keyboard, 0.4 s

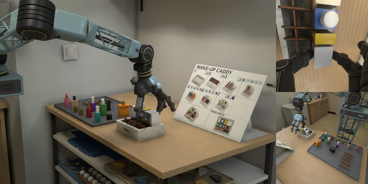R 57 451 1526, 17 97 16, 80 -23 56, 37, tips 0 -32 176, 30 94 177, 0 28 178, -30 94 176. Camera 544, 0 22 97, 100 1 0

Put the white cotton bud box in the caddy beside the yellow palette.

> z2 thumb 0 -13 3 middle 0 17 5
